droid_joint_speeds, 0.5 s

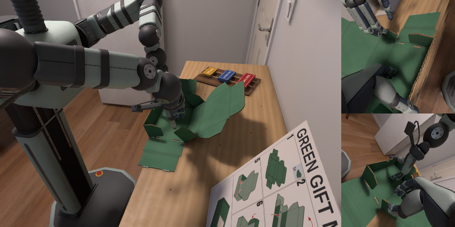R joints 125 30 47 97 20 -36 -104, 495 -70 972, 11 1 -99, -12 99 0, 32, tips 13 19 104, 17 62 106, 3 64 105, -10 63 102. L joints 114 21 67 113 63 -2 -19, 421 58 912, -36 10 -93, -87 31 37, 81, tips 13 11 103, 18 -89 104, 3 -86 105, -11 -90 103. Torso joints 708. Base. Camera 611 -583 1399, -19 78 -60, 98 22 -4

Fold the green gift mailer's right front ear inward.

[-0.04, -0.07, -0.03, -0.10, -0.02, -0.03, -0.08, 0.58, 0.000, 0.000, 0.000, 0.000, 0.000, 0.000, 0.000, 0.000, 0.000, 0.000, 0.000, 0.000, 0.00, 0.00, 0.00, 0.00, 0.00, 0.00, 0.00, 0.00, 0.000, 0.000, 0.000, 0.000, 0.000, 0.000, 0.000, -0.004, -0.002, 0.000, 0.000, 0.000, 0.000, 0.000, 0.000, 0.000]
